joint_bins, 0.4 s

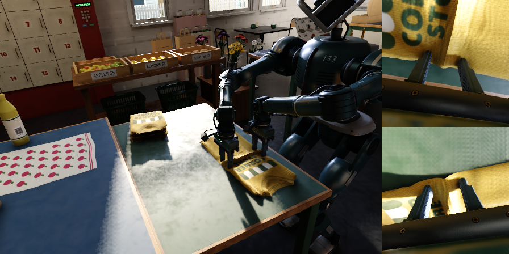R joints 77 7 -87 64 78 -85 -122, 528 -5 16, 0 0 -100, -1 -100 0, 47. L joints 91 13 -110 105 -94 70 -88, 366 -2 16, 1 -1 -100, 0 -100 1, 47. Torso joints 289. Base. Camera 966 688 618, -35 -81 -47, -90 43 -7

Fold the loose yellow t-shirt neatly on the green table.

128 126 128 127 127 128 129 90 129 131 127 132 125 127 129 90 128 128 128 128
